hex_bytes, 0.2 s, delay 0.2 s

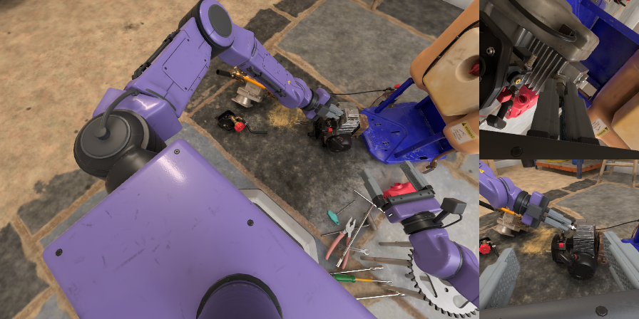R 377 500 175, -15 20 97, 98 -11 18, 94. L 351 623 439, 88 47 -3, 45 -81 38, 9. Camera 804, 0 92 38, 100 0 0

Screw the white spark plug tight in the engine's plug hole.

8008008008008008000007FF800800801818D99FFF
